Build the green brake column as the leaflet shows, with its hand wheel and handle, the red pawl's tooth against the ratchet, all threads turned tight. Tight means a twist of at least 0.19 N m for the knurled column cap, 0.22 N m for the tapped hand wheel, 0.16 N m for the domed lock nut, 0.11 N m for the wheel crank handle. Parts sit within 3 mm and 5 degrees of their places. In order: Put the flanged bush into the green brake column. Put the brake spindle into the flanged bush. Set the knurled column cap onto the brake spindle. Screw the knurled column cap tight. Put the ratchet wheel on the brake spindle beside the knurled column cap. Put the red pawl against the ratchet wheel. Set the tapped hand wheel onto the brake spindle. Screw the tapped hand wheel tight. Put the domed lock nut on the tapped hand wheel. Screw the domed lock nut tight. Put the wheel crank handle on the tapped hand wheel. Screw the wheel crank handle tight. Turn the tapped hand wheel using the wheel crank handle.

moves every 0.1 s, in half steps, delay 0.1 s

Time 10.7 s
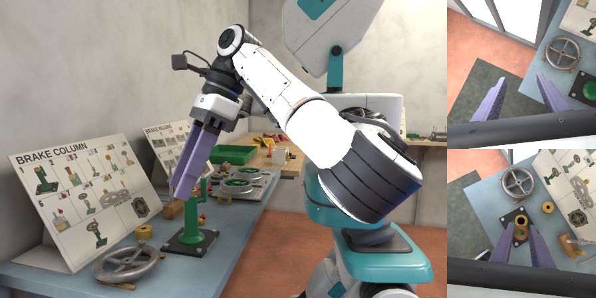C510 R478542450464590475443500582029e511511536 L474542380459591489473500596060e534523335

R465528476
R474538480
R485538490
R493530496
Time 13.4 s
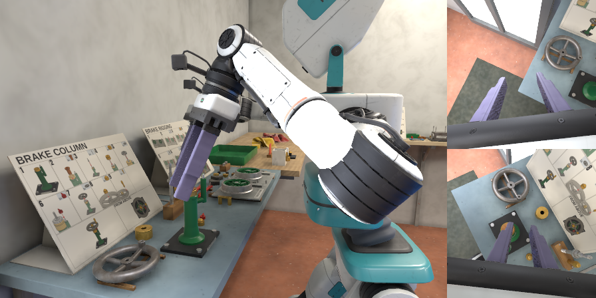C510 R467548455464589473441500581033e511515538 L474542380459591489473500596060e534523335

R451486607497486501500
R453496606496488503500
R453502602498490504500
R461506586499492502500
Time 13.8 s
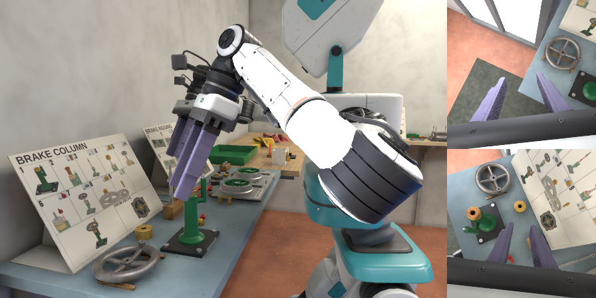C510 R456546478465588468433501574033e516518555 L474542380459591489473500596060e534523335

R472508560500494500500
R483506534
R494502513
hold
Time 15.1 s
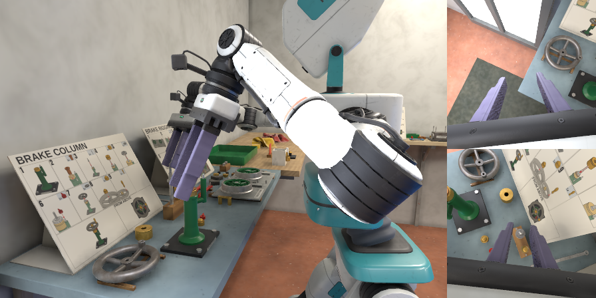C510 R451558490466588466431500572033e521526565 L474542380459591489473500596060e534523335

R500508500
R500504500
hold
hold
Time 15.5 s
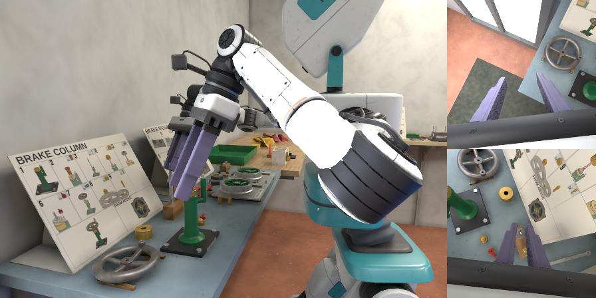C510 R451560490466588466431500572009e521527565 L474542380459591489473500596060e534523335

hold
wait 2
R500476500
R500450500
R501430498
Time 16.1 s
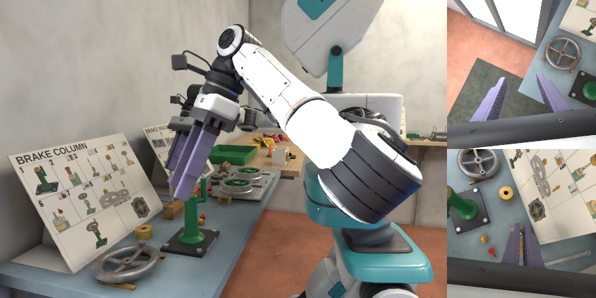C510 R451558490466588467431500572007e521526565 L474542380459591489473500596060e534523335

R505422494499502502500
R519424476499510502500
R535428457500516500500
R548432441500522500500
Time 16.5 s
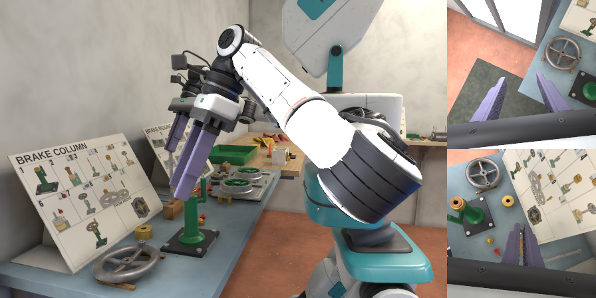C510 R453542487464588467433501574007e519517562 L474542381459591489473500596060e534523335

R555432431500528500500
R558434429500532500500
R557434430500532500500
R553434435500528500500
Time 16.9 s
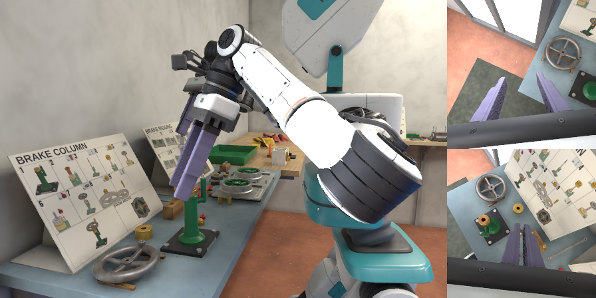C510 R465527473459588476450500586007e516505551 L474542380459591489473500596060e534523335

R548434441500522500500e514424437
R535446457499514502500e518436455
R522462473499508502500e517456475
R510482489e510476489
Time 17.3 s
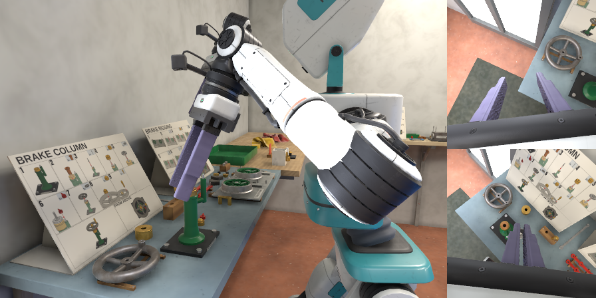C510 R475514460455588484465500594007e518489537 L474542380459591489473500596060e534523335

Re504492500 L500500500
hold
hold
R492500480
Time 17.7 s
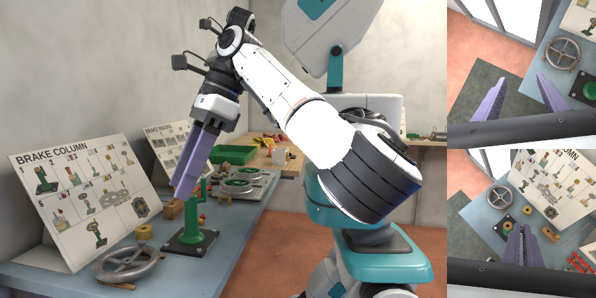C510 R476511459455588484466500594007e520486536 L474542380459591489473500596060e534523335

R486504461
R481512448500502500500
R480520447
R485528459
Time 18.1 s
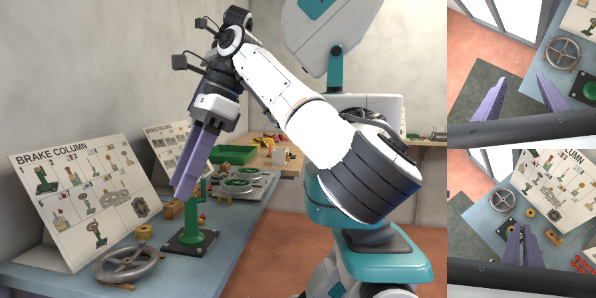C510 R474513452455588484467500594007e519486529 L474542380459591489473500596060e534523335

R490532475
R495530488
R500524496
R500522500
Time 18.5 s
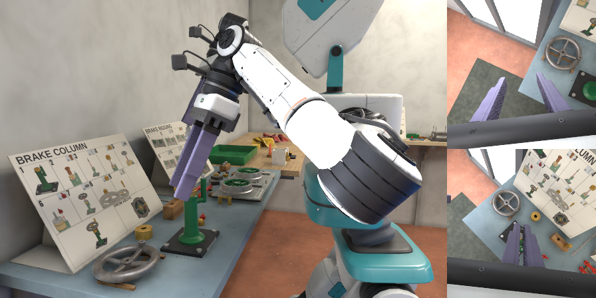C510 R471519446454588484467500594007e517489524 L474542380459591489473500596060e534523335

R499522502
R500530500
R500540500
R500554500
